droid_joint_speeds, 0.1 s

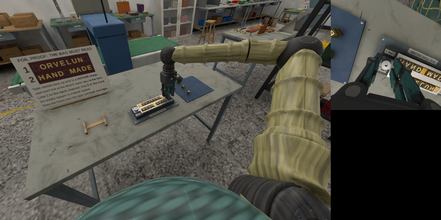R joints 115 54 65 112 -78 -81 -144, 685 -260 67, 0 0 -100, -32 95 0, 32. Torso joints 512. Base. Camera 126 -29 542, 65 -25 -72, -36 -93 0

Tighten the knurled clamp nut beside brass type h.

[0.00, 0.00, 0.00, 0.00, 0.00, 0.00, 0.00, 0.71, 0.000, 0.000, 0.000, 0.00]
